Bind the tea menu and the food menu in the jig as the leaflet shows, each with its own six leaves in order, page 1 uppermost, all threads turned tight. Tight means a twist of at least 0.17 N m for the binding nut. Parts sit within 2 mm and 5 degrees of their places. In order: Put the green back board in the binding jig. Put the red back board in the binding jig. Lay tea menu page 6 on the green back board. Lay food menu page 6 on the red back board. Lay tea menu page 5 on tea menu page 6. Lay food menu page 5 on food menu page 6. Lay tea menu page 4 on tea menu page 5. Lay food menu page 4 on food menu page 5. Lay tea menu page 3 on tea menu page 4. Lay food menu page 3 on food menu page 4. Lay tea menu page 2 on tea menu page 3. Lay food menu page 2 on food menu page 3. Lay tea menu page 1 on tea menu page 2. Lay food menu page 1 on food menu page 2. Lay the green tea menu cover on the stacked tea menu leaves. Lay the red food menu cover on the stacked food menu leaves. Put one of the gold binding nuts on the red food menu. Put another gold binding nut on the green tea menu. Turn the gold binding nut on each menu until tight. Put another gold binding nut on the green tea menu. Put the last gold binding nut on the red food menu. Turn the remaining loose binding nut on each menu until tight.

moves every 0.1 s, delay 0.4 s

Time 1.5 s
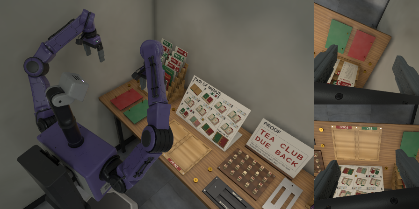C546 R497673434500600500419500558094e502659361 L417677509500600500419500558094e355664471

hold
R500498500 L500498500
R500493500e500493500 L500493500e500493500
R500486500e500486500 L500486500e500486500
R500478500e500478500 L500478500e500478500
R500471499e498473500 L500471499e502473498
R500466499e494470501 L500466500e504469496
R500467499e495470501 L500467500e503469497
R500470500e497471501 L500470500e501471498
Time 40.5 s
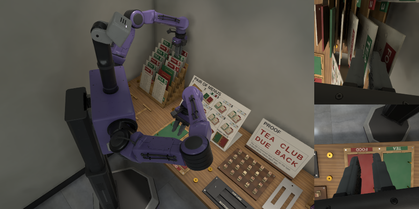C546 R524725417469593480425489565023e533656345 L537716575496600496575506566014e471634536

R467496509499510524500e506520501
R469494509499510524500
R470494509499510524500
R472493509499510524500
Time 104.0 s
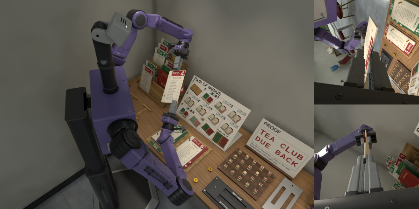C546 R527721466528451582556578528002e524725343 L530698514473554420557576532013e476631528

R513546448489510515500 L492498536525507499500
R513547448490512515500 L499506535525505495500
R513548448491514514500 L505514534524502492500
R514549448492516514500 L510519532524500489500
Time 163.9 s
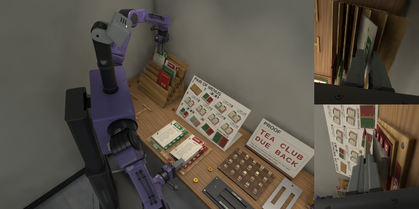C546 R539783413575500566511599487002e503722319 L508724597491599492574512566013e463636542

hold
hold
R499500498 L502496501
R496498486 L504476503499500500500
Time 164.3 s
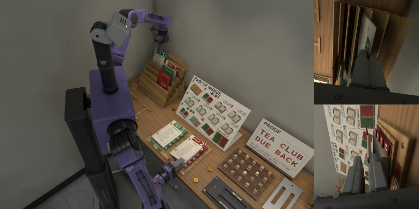C546 R538783413575500566511599487013e503722319 L507724596490599492574513566004e463636542

R493497474 L506453505498500502500
R488498469 L507434507498500502500
R485495474 L507425506499500502500
R487478488501499498500 L506423504502500498500
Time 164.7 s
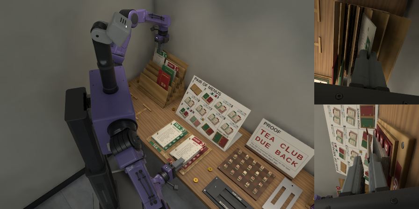C546 R538783413575500566511599487013e503722319 L507724596490599491574514566003e463637542

R492459504502498496509 L503423503504500495500
R494447525504494492500 L501423502507500492500
R493445543506491489500 L501426499507500492500
R491447554508488486500 L504443485500500495500
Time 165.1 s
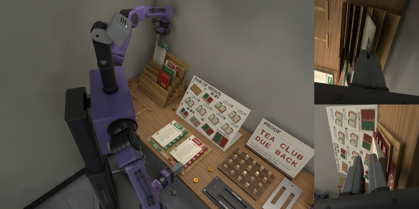C546 R535783404575500566511599487013e501718315 L509707598487598488574517565002e464636541

R490449558509487485500 L509465468492500498500
R491449559509487484500 L514489452483501501500
R491450560509487484500 L518504441477501503500
R490449560509487484500e521516526 L518513434474501505500
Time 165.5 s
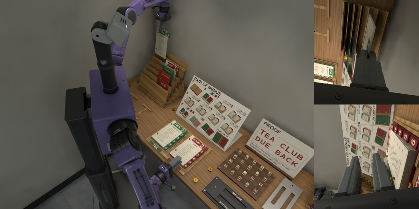C546 R533768409572493569518598491022e501713312 L510682599494600494575508566002e461630537

R489450559508487484500 L519517429474501506500
R490450558508487484500 L518520427474500507500
R490451557508487484500 L518523426475500507500
R491451558509487485500 L518524426476500508500
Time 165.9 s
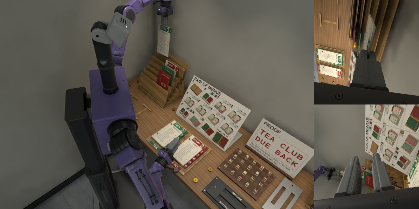C546 R530752428559475577535594504022e507717318 L514674586495598482575516564002e460628534

R491453555508488486500 L518526426477500508500
R493466540506491489500 L517527426478499509500e513502495
R496481522 L515528427479498509500e515503495
L514528427480498509500e517504495
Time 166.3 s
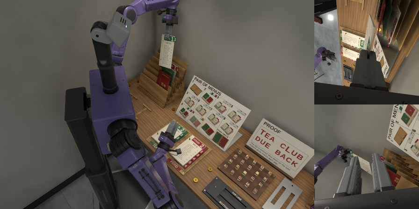C546 R527736447541458581550585518022e515722328 L520680563488589456573538557002e462628533

L513528426481498509500e518506496
L513528427482498509500e520508496
L511528432483497509500e521509496
L508521451488498507500
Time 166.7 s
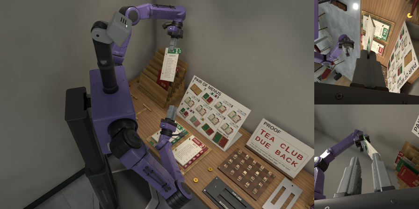C546 R524724462526448581558576530022e522724339 L525688540481574436568557545002e466628532

hold
L501504489
hold
hold
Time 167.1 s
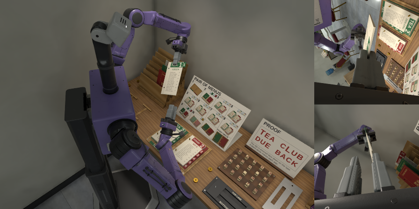C546 R524723462525447581558575531022e522724340 L529697517475558422561572534002e472630530

hold
hold
hold
R500501500
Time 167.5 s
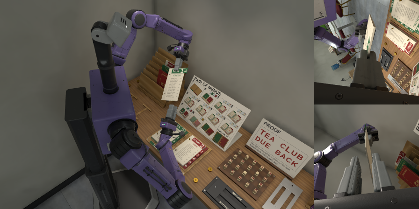C546 R524723462525447581558575531022e522724339 L530700510474552419558575530002e475631529

hold
hold
hold
R502495508
R505489515
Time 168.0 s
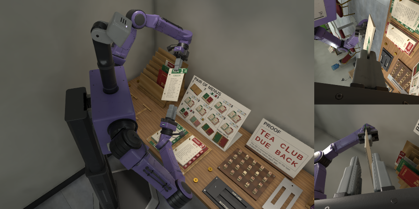C546 R524724462525447581558575531022e522724339 L530700510474552419558575530002e475631529

R507484522
R507484524
R505489518
hold
hold
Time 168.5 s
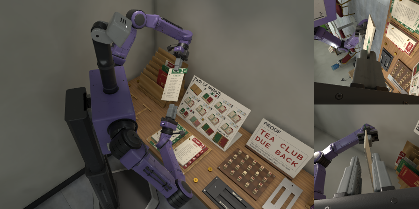C546 R525723464525447581558575531022e523724341 L530700510474553419558575530002e475631529

R500499500500500500478
hold
hold
hold
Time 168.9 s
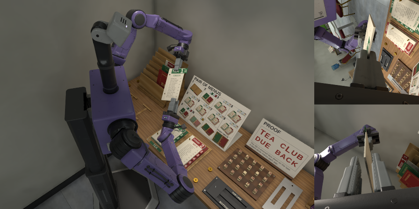C546 R527718471525447581558575531022e525725346 L530700510474552419558576530002e475631529

hold
hold
L500500500500500500511
hold
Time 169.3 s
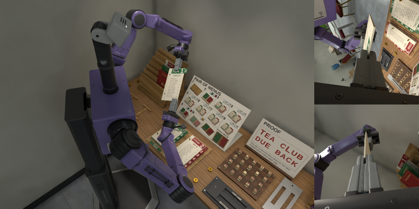C546 R527718471525447581558575531002e525725346 L530700510474552419558576530002e475631529

L500500500
hold
hold
hold
R499502497500501501500 L500498502
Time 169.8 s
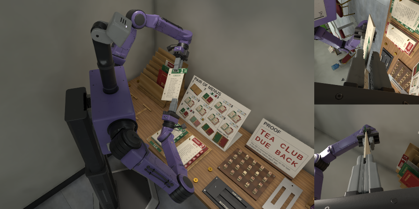C546 R527718470525447581558575531002e525725346 L530700510474552419558576530013e475632529

R495514486498503503500 L501491514503501501500
R491529474496505507500 L502483527507502502500
R487543467493508511500 L498479533513505503500
R486549466492510515500 L493480532518507504500
R486552468491512517500 L491484530522508504500
R485554470490513518500 L491488530524507503500
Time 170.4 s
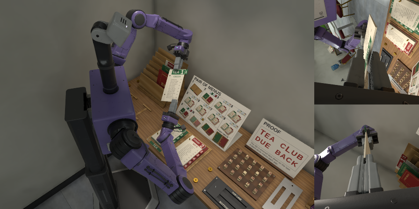C546 R527720469528449581557577529002e525725345 L530699512474553420558575531013e475632530

R485555472490514518500 L493493532525506501500
R484555474490515518500 L496498533525505499500
R482555475490515517500 L500506534524504496500e502489479
R481555476490515517500 L503512534524502493500
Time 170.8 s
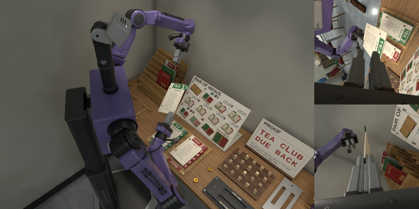C546 R522736458544462582546587516002e516728336 L529693523466567433558570541013e474630528

R481556478491515517500 L507518534523501490500
R482556480491514516500 L509523533523499488500
R487554486494510511500 L512528533522497487500
R492549492 L513529531520495486500
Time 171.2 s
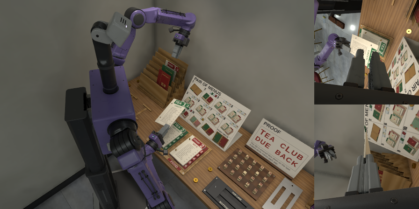C546 R517754449563482576529596499002e506734332 L528693533465582455561556556013e474627523

R497534497 L510522522514496489500
R500519499
hold
L500501501502500499500
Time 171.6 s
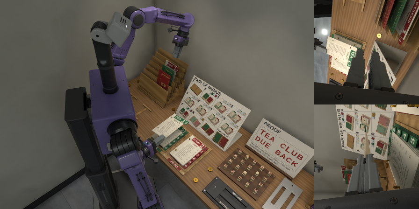C546 R511772443574499567513598488002e496740333 L531700544477594476566533568013e474624518

hold
hold
hold
hold
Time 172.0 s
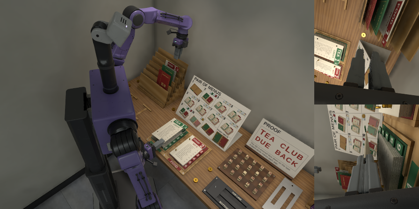C546 R511778443575500566511599487002e494742335 L533704548485598485566522572013e473623516

R500500501 L495510515501504503500
R500502501 L490519530502507504500
R500504501 L486528543501508502500
R501506501 L486533545500507498500
R500507501 L487538536499505496500
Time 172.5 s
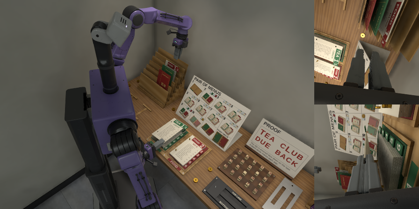C546 R511778443575500566511598487002e494742335 L533704548485598486566521572013e473623516

R500508500 L489540524499503495500
R499508500 L493531511
R500507499
hold
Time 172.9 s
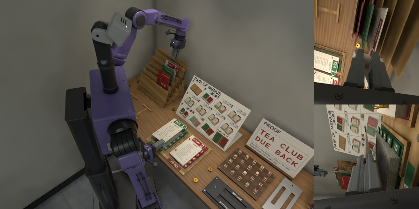C546 R511780443575500566511598487002e494742335 L529713561482598488571522567013e475627522

hold
L499500500
R500500500
hold
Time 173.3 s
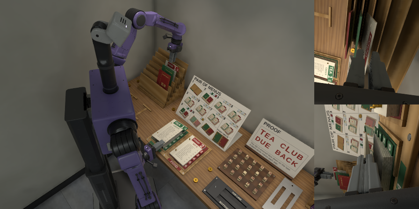C546 R511782443575500566512599487002e493743336 L527722565485598487573520565013e475630528

hold
hold
hold
hold
L499500501
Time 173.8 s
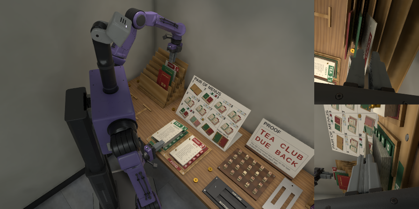C546 R511783443575500566512598487002e493743336 L527723565485598487573519565013e474630528

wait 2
L499507500
L499514499
L498520498
L498520498
L498515498
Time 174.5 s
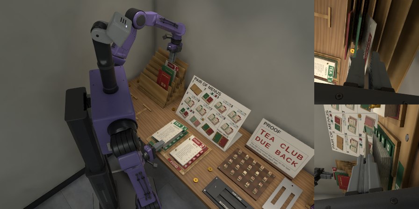C546 R511783443575500566512598487002e493743336 L527723565485598487573519565013e474630528

hold
hold
R500500500500500499511 L500500500500501500487
hold
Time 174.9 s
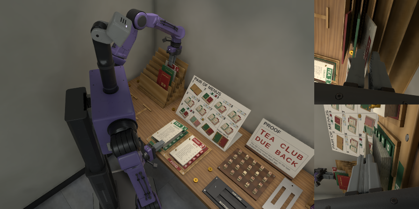C546 R511783443575500566511598487002e493743336 L526728565485598487573520565013e476632529

hold
hold
L501500501501500499500
hold
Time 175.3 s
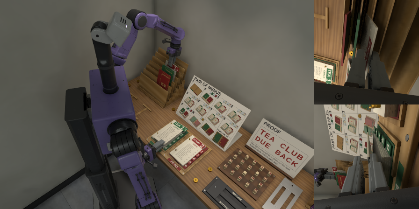C546 R511783443575500566512598487013e493743336 L526730564485598487573520565003e476632529

R499499498 L501496501
R497498487 L503477503
R493497475 L506454505
R488498470 L508435506e489484487
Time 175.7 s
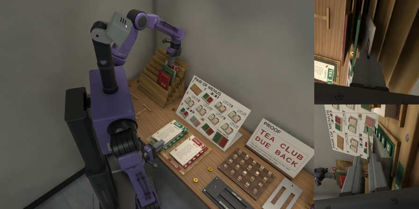C546 R511783443575499566512598487013e493743336 L526730564485598486573521565002e476632530

R485495473500500500503 L508427506502500498500
R490478486501499499500 L508425507503500497500
R498457500503498496508 L508425508503500497500
R509444517505494491500 L508425508503500496500
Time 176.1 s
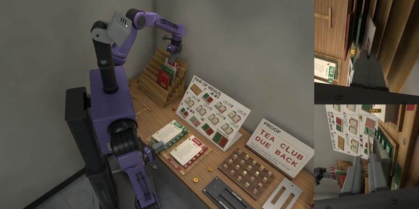C546 R510782439575500566512598487013e493742334 L527722565485598486573521565002e475631529

R516441529508491486500 L507428506503500496500
R520442536510488482500 L505439497500500498500
R521442538511487480500 L504454486495500500500
R521442537510486480500 L502479469488500503500
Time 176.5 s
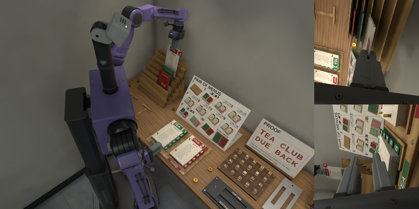C546 R507774435574497567514598488022e493738328 L529698567488599489574516565002e471626525

R521441536510485481500 L500499456481501506500
R521441534509484481500 L498514447477500508500
R520440532510484482500 L497520443475500509500
R519440530509483482500 L498522442475499508500
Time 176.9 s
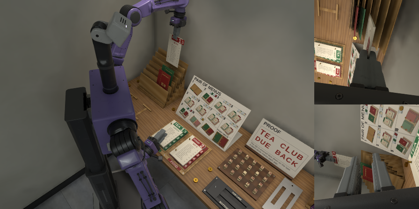C546 R514755446562477575533594501022e501735330 L531679566490599488574515565002e469624523

R518443526509484484500e537475517 L498524442475498508500
R513459518506488488500 L499525442475497508500e505507507
R507477510 L499525442474497508500e506508508
L499525442474496508500e507509509
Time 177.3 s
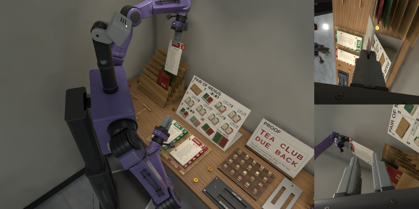C546 R521736457542457580551584518022e512731335 L530682550482592466572536559002e469625524

L499526442474496507500
L499526442475495507500
L500525446476495507500
L500518461482496505500
